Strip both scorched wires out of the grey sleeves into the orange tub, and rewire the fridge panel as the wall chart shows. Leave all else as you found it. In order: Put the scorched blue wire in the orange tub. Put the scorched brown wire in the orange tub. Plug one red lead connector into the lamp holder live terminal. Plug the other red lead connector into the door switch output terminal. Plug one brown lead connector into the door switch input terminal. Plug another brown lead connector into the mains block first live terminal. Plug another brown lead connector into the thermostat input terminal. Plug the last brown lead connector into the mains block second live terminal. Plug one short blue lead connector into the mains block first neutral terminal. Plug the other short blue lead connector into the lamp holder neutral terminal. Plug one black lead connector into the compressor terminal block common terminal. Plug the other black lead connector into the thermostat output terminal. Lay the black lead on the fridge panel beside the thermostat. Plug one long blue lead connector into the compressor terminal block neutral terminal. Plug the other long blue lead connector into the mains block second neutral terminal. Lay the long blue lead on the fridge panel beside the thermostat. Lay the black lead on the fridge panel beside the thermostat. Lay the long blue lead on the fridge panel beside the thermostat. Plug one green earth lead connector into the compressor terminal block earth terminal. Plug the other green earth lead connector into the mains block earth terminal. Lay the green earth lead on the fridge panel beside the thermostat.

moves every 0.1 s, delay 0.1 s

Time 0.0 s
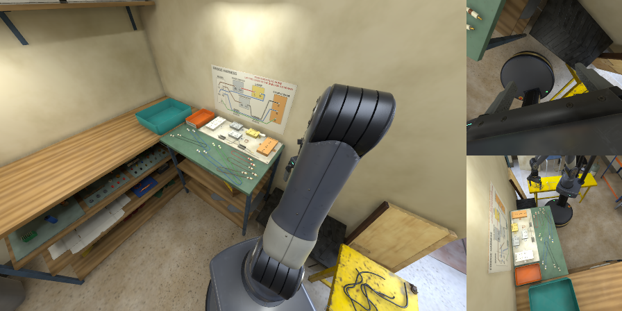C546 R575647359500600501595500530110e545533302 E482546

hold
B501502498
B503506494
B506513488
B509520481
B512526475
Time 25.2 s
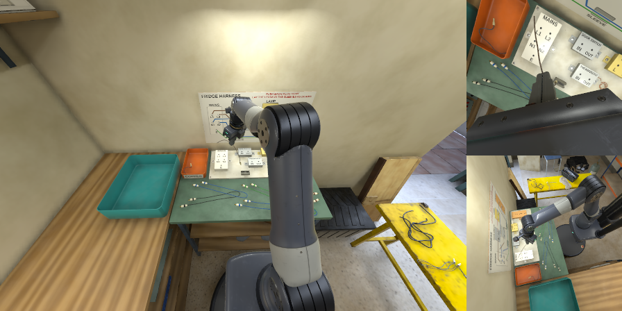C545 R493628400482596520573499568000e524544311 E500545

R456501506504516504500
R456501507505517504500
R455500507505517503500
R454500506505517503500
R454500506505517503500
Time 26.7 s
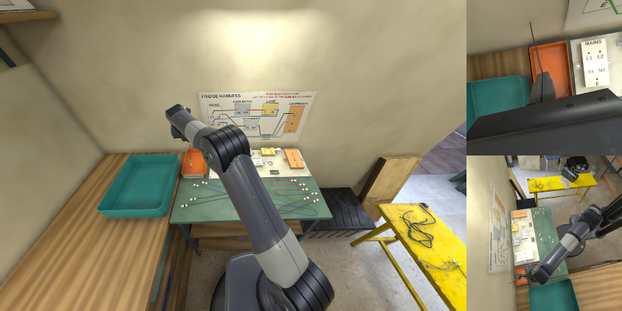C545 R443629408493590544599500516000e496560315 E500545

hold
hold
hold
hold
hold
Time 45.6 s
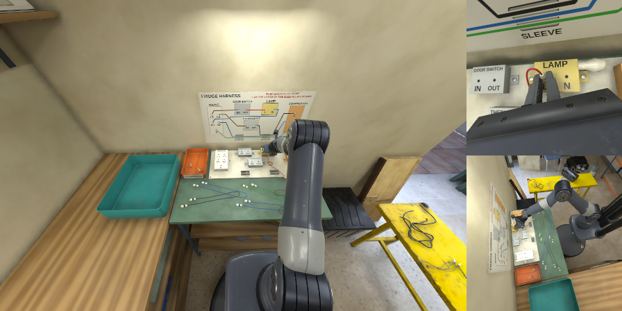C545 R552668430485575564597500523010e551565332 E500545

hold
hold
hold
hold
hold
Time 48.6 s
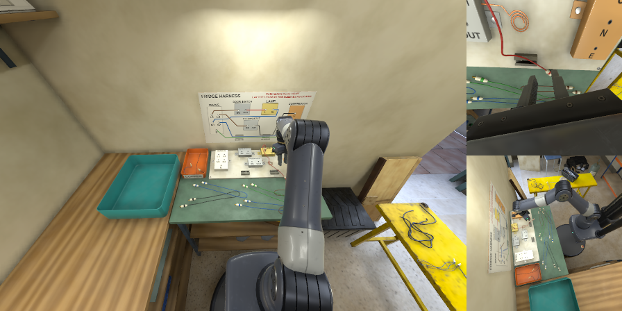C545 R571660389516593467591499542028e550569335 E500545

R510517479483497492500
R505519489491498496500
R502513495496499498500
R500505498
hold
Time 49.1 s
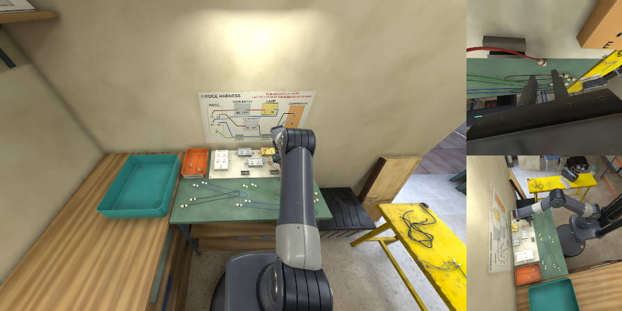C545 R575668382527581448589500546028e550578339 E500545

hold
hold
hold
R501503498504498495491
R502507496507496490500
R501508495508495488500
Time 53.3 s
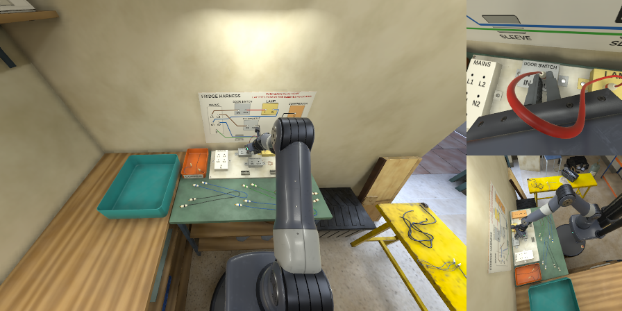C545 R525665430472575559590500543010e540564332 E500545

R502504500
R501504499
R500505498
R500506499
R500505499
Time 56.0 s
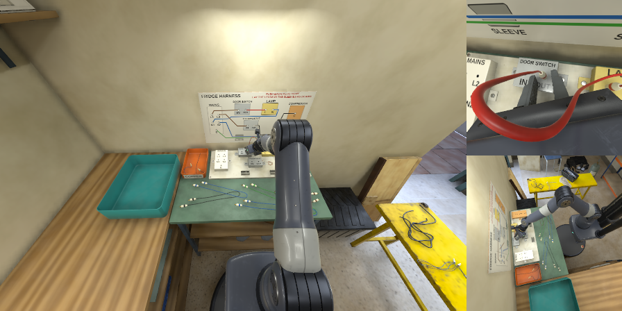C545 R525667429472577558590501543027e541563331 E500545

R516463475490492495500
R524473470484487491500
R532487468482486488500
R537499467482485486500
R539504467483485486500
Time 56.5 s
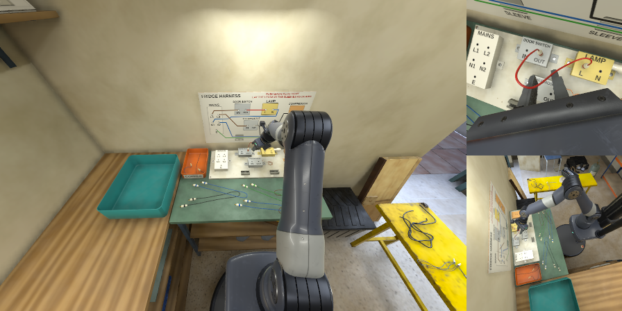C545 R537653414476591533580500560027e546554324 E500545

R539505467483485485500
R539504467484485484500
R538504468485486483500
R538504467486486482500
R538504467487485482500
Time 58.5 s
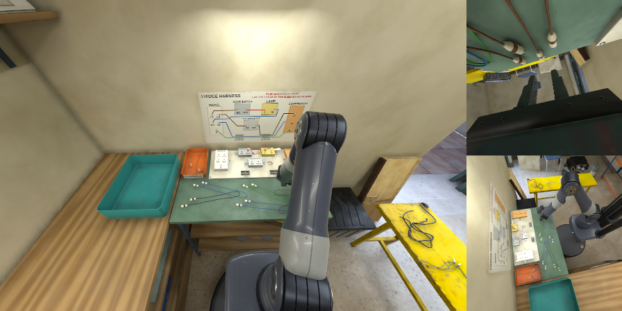C545 R606668356582558502499499600027e552556324 E500545

hold
R503509501500500500494
R505517502500499500500
R505518501
R504515500
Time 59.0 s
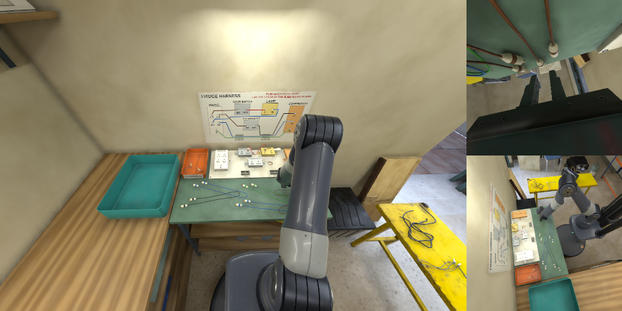C545 R608673357582557502498499600021e553559327 E500545

R502512500
R500509500
R500505499
hold
hold
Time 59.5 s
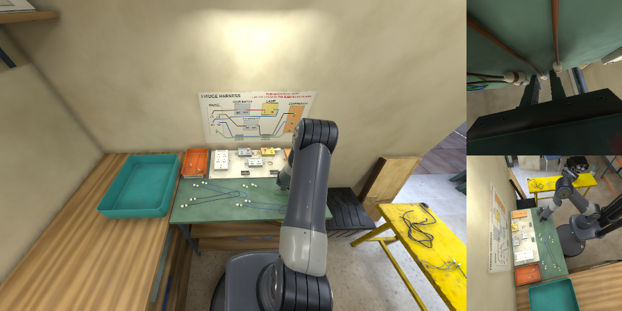C545 R608678357582557503498499600021e555564330 E500545

R500500499500500500478
hold
hold
hold
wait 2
R501479501500503503500
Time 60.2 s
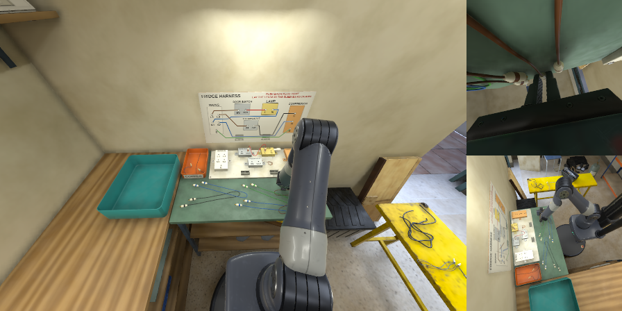C545 R608678357582557502498499600010e555564330 E500545

R502457501500507506500
R503449501501510509500
R504449502501511510500
R503450503501511510500
R500450503501512510500
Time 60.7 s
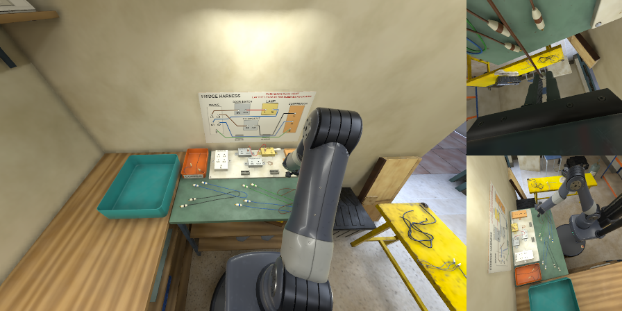C545 R609655358572568492513498599010e554545313 E500545

R490453503502512510500
R478460503502512510500
R463472503503513511500
R452488502503513511500
R447500502504513510500
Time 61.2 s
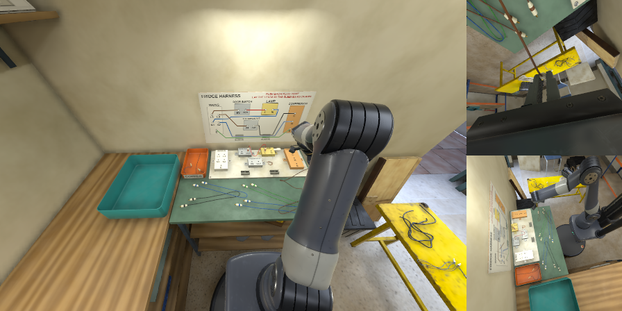C545 R597634361554582481536499593010e549538304 E500545

R446506501505513510500
R444509501505514511500
R445510500506514511500
R446511500507513510500
R446511500507513509500
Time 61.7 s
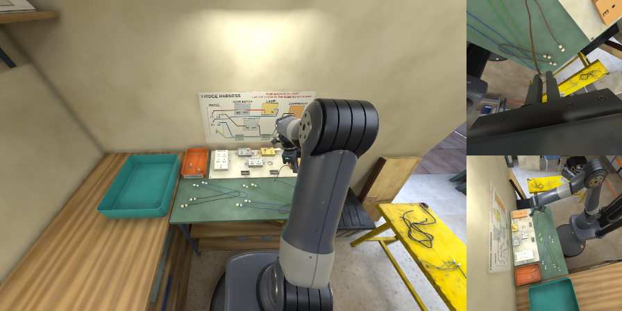C545 R567637362531593479558499582010e542537303 E500545

R446512500507513509500
R447513500507513509500
R448514499508513508500
R448514499509513508500
R448514498509513508500
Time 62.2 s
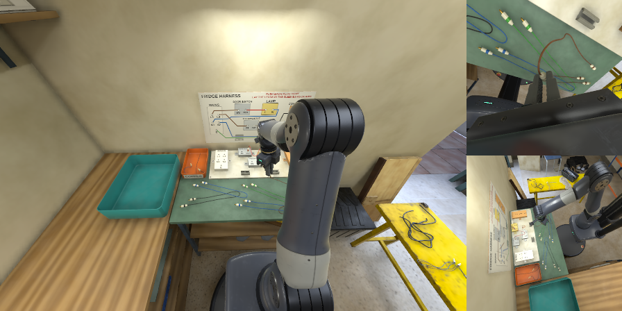C545 R537644362512598487576499565010e535536301 E500545

R447515498509513507500
R448516499510513507500
R450517499510513506500
R451517502510513506500
R452517507510513505500
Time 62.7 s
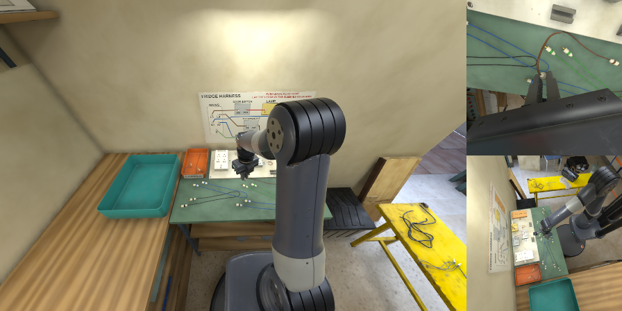C545 R508652362498600504589500545010e526537300 E500545

R457517519510513505500
R467516532511513504500
R485512543512513504500
R502507550512513503500
R516503552512513502500
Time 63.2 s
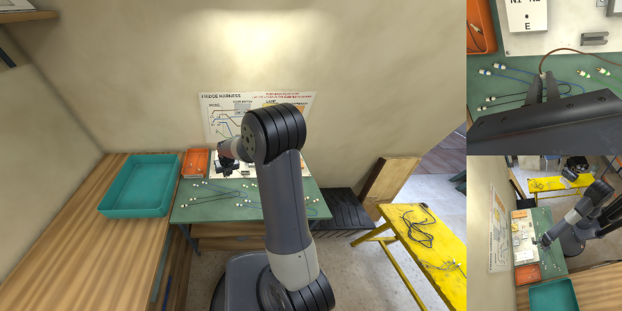C545 R492659378494597524598500522010e518544310 E500545

R524501552512513502500
R526500549512513501500
R527499549512513500500
R527499550513514500500
R526500549513513499500
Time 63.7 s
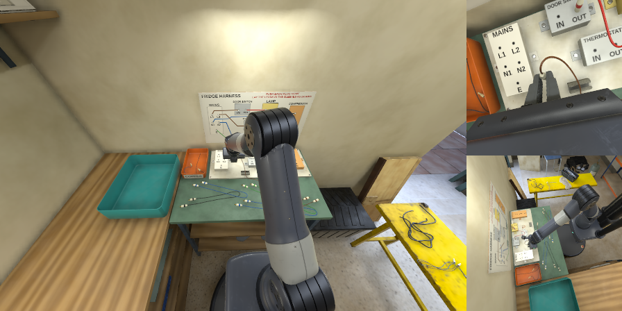C545 R504659406500589545600501497010e522552320 E500545

R524503546511511498500
R522506541508509499500
R515510530505505499500
R508513519
R504510509
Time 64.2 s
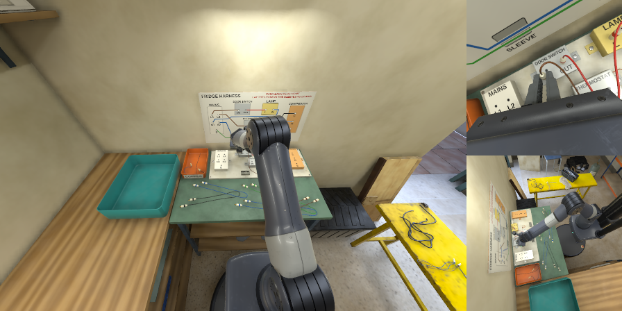C545 R514662427510582556598501482010e523563330 E500545

hold
hold
hold
hold
hold
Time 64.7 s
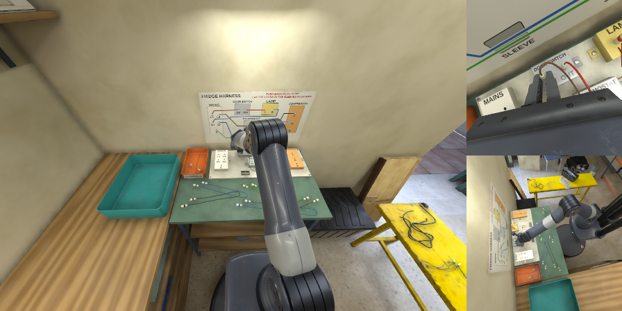C545 R514664429510582557598500482010e523564331 E500545

hold
hold
hold
hold
hold
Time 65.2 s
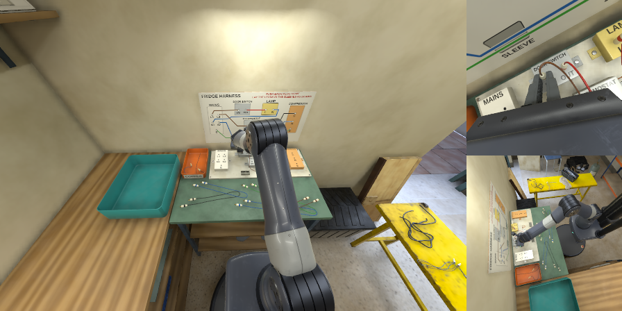C545 R514664429510582557598500482010e523564331 E500545

hold
hold
hold
hold
hold
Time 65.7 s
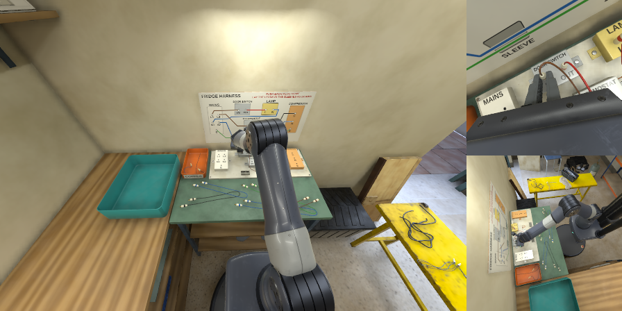C545 R514664429510582557598500482010e523564331 E500545

hold
hold
hold
hold
hold
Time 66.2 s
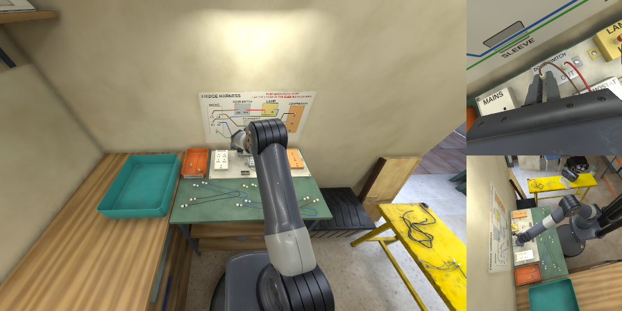C545 R514664429510582557598500482010e523564331 E500545

hold
hold
hold
hold
hold
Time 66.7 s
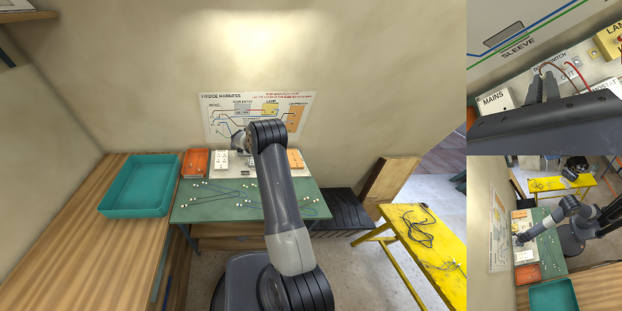C545 R514664429510582557598500482010e523564331 E500545

hold
hold
hold
hold
R501501499501501501500
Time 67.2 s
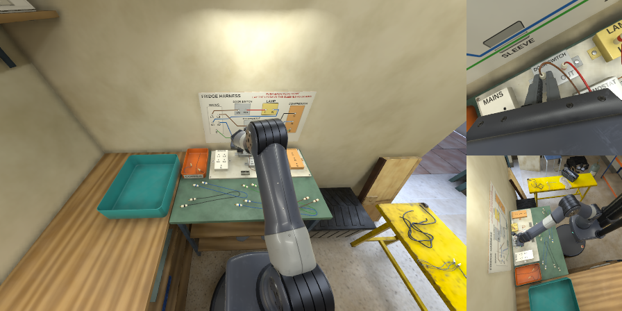C545 R514664429510582557598500482010e523564331 E500545

R501504499
R501505499501500500500
R501504500
R501505499
R501505499
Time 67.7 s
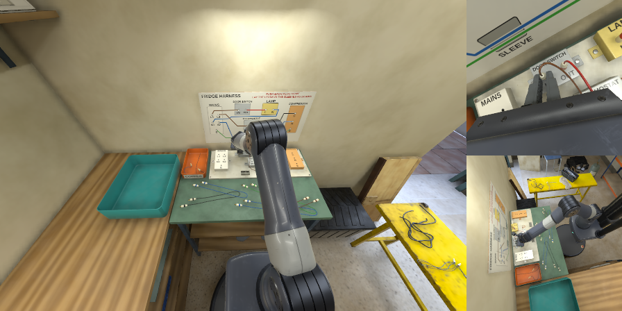C545 R514666429510581558598501481010e523565332 E500545

hold
R501504499
hold
hold
hold
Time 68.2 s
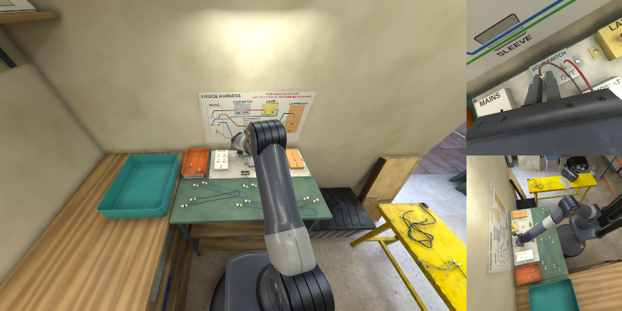C545 R515667429510581558598501481010e523565332 E500545

hold
R501506499
R501509499
R501511499
R501513499
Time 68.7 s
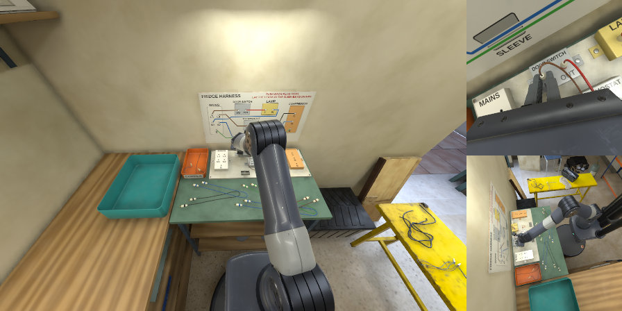C545 R515668430510580559598501481010e523566332 E500545

R501510498
R501509498
R501504498
R501498498
R501497498
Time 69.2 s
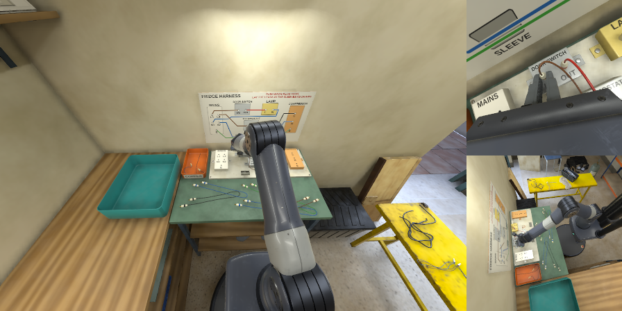C545 R515668429510580559598501481010e523566332 E500545

hold
hold
hold
hold
hold
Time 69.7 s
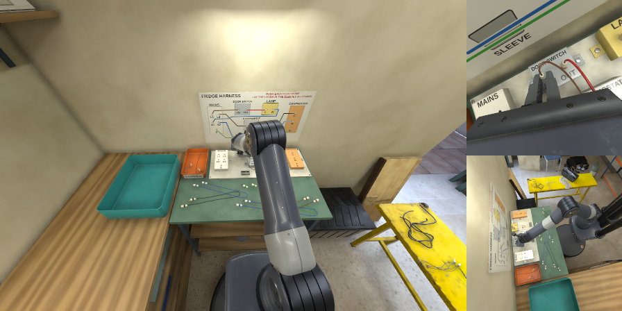C545 R515668429510581558598501481010e523566332 E500545

hold
R500498498
R500499498500500500514
hold
hold
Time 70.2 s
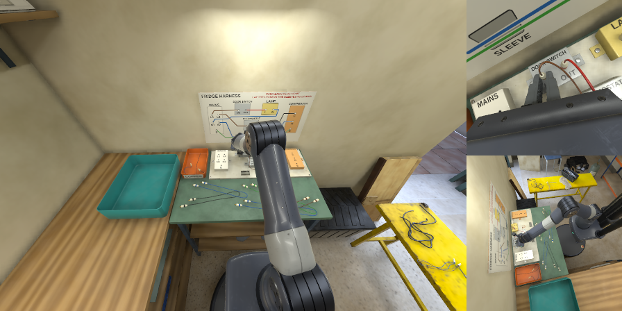C545 R515668429510581558598501481014e523566332 E500545

hold
R501496498500500500504
R500480491498499501500
R499464483495496501500
R502463477488491501500
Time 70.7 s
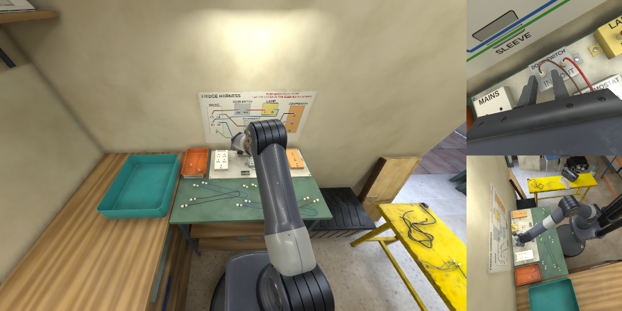C545 R514662426509582556599501483028e524560327 E500545

R507474475482487501500
R515488473479485501500
R522498472479484500500
R526504471478483499500
R527505471479484498500
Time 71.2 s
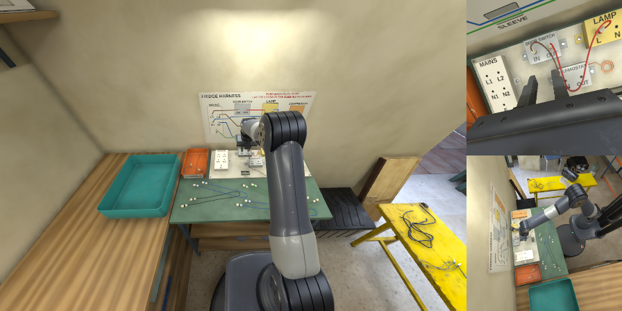C545 R521654413497596526600500509028e532555325 E500545

R528506471479485496500
R528506471479484494500
R528506471479484493500
R527507471480485492500
R527506471481485490500
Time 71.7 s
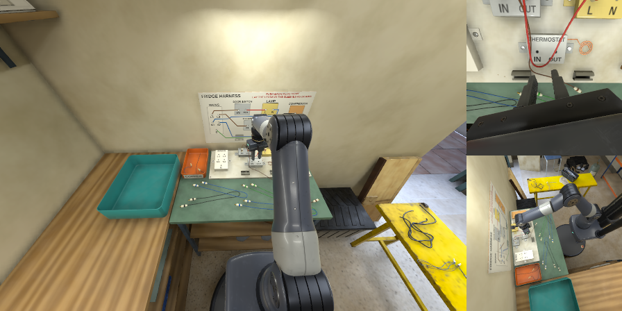C545 R535657397505599488592500538028e536561330 E500545

R527506471482485489500
R527506471482484489500
R527507471482484488500
R526509473484485486500
R522512477487487487500
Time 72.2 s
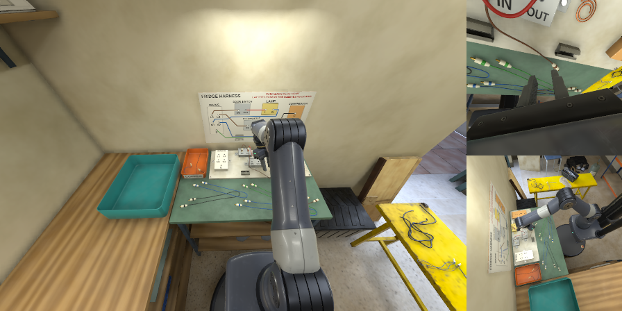C545 R550661382532586461577500564028e535566333 E500545

R514516485491491491500
R506517493496495495500
R502511497
hold
hold
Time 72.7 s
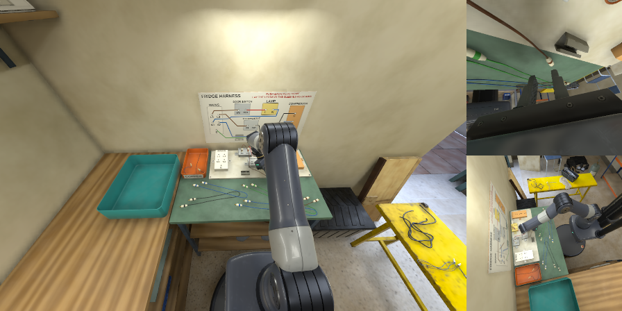C545 R555668376547577457569499572028e533570336 E500545

hold
R504501499498498498487
R508502499497496497500
R508502499496495496500
R508502498497495495500
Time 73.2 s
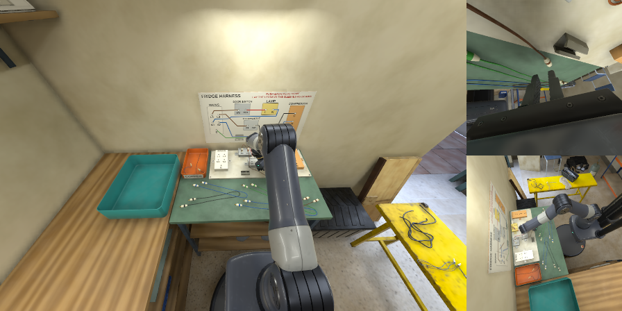C545 R557669376552573456565500576015e532572337 E500545

R508503498497495496500
R508502498497495496500
R508502498497495496500
R507504498497495496500
R505510499498497497500
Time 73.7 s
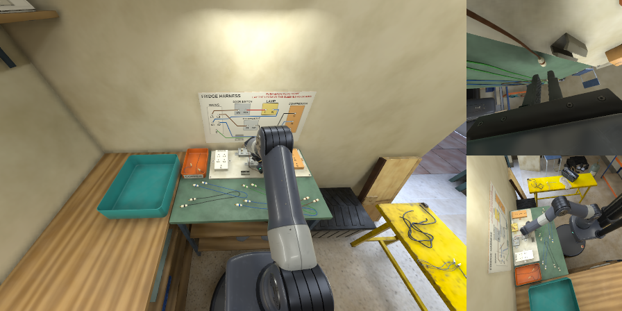C545 R561671375561566457558499582015e531575339 E500545

R503516499499499498500
R502515499
R501512499
R500506499
hold
